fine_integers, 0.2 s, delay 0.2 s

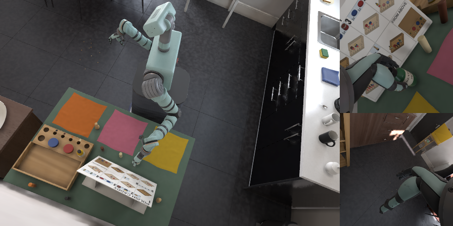R 378 -253 921, -16 0 -99, 99 0 -16, 81, tips 13 -10 103, 18 89 104, 3 90 105. L 8 570 869, 0 0 -100, -44 -90 0, 44, tips 12 -11 105, 17 -69 106, 3 -66 105. Base. Camera 4 854 2214, -9 -44 -89, -97 -17 19
37791,-25265,92122,-21406,-21396,1695,8060,1261,-1034,10330,1783,8898,10428,339,8962,10529,829,57012,86887,30570,-7117,-35,4385,1246,-1087,10451,1741,-6860,10551,328,-6605,10544,0,0,0

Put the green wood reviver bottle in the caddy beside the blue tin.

37786,-25247,92128,-21407,-21397,1695,8060,1258,-1031,10331,1785,8896,10429,337,8960,10529,836,57019,86889,30564,-7117,-37,3013,1253,-1722,10452,1738,-5948,10553,330,-5793,10542,2,0,0
